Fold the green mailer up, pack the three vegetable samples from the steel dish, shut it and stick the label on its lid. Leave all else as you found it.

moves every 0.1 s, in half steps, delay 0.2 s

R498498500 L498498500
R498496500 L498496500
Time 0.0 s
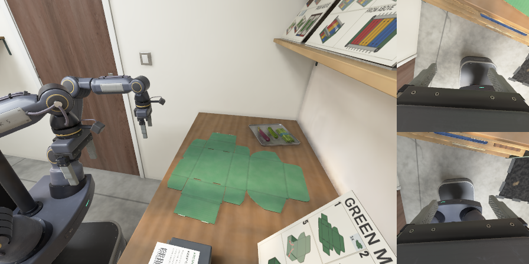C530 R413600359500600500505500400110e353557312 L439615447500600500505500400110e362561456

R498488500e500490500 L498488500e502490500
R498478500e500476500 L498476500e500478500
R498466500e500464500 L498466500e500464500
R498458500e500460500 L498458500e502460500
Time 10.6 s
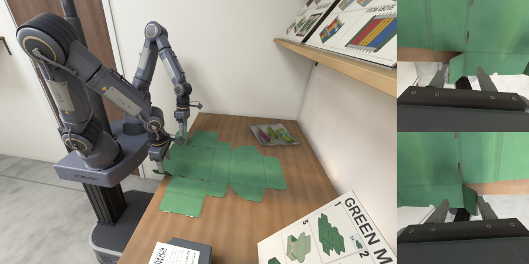C530 R468626397504598517480518404061e419509366 L482627463497598482480482404060e449509509

R498506508
hold
R500504512 L494500494
R504494532514500498500 L492490472490500502500
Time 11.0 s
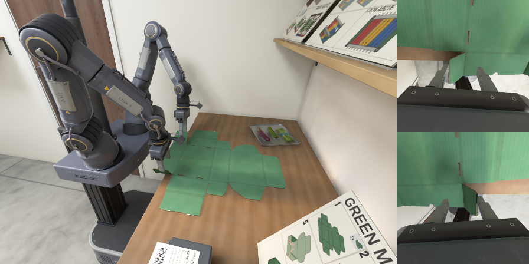C530 R468626398503598517481518403061e420509366 L481627464497598482481482404060e449508510

R509484554524500496500 L487482446480500504500
R513488568528500494500 L483484428474500506500
R513502570528500494500 L483498424474500506500
R513518566526500496500 L485518426474500506500
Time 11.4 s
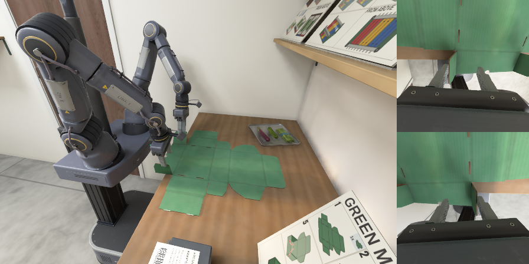C530 R469622405505597525481526405060e419509366 L480623457496597475481475405060e448508511

R511532558524500496500 L485534434476500506500
R506554536516500498500 L492554462482500504500
R502558516510500498500 L496558484488500502500
R498554504 L496554498
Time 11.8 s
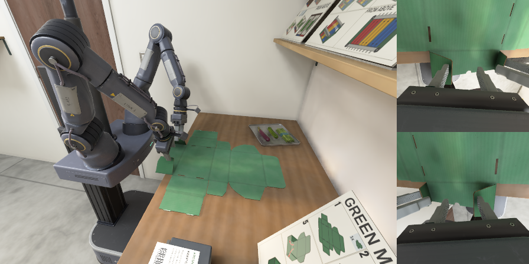C530 R472626417508591540482541411060e426512364 L477627443492592461482460410060e455511509

R496544500 L496544502
R496524500 L498524502
R496502496 L498502506
R494466480492500502500 L502466522508500498500
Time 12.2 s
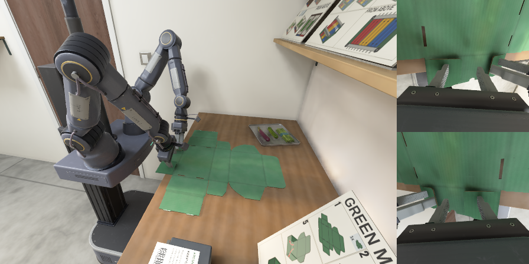C530 R472637418509590543482544412060e437518361 L477637442491590457482456412059e466518507

R489432460482500504500 L507432542518500496500
R485418442472500504500 L511418558528500494500
R487428428468500506500 L517428570532500494500
R501454416470500506500 L535454576530500494500
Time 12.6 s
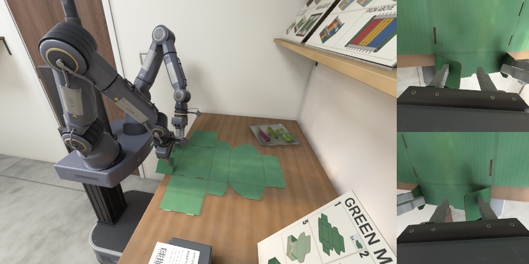C530 R471628412507593535482536408060e429513364 L478628448493593465482464408060e458513508

R515476406476500506500 L551476581526500494500
R527496400480500504500 L563496583520500496500
R531510398482500502500 L567508581516500498500
R529524402488500502500 L567524579512500498500
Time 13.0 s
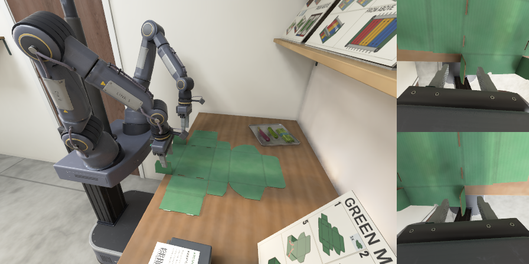C530 R472620394503598517481517403060e416508367 L486620464497599484480483403060e445507510

R527534408492500502500 L563536575508500498500
R527544410 L561544573506500498500
R527552412494500500500 L559550569506500498500
R523560426 L551558557
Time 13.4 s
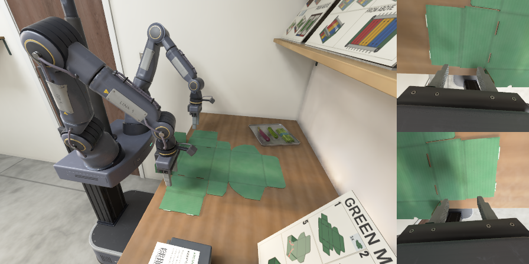C530 R479626374502600509480510402060e422511364 L500626481498600491480490402060e452510511

R519568442 L541566547
R510558470498500500500 L522560524
R502544490 L508544508
R498522500 L498522500
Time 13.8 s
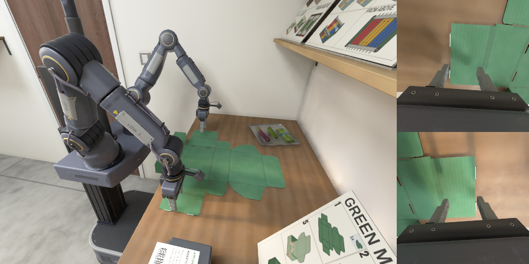C530 R484639360501600508480508402060e433518358 L510639492498600493480492402060e464517511

R498506502
hold
hold
R500502512 L494502488
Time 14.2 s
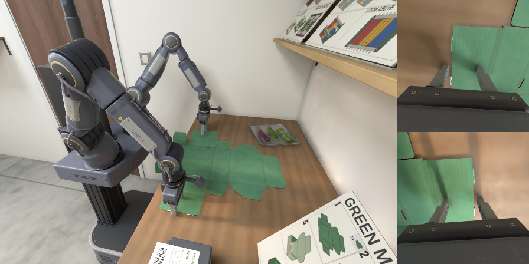C530 R484642359501600506480507402060e437521357 L511642492499600493480493402060e468520511

R500496522 L492496480
R500482524 L492482478
R500464516 L496464486
R502452524 L494452478
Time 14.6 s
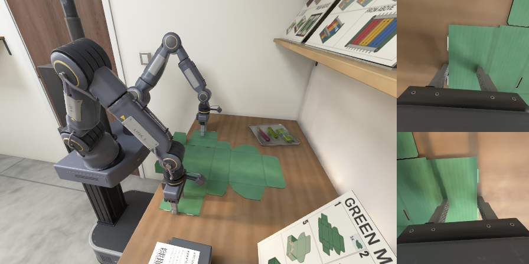C530 R484642361501600506480506402061e437520358 L510642490499600494480494402061e468520509

R504448532e470480506 L490448470498500500500
R507452540 L489452460
R509456548 L487456454
R509464554 L485464448
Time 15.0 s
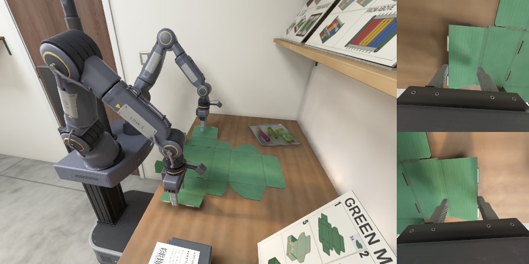C530 R485632364501600505480505402062e432516360 L510632488499600495481495402062e463516509

R509468554 L485468448
R504470528 L492470474
R504474498 L504474500
R536486492 L536486494
